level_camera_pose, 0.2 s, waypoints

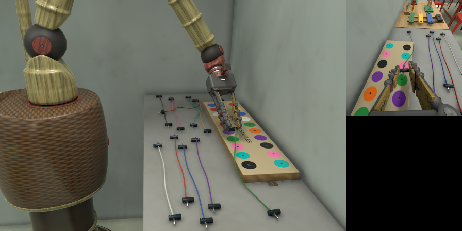R 193 386 890, 18 67 -72, -97 0 -25, 28. Base. Camera 475, 0 37 93, 100 0 0
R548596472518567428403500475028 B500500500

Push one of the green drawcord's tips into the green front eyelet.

R550600472520564426403500474026
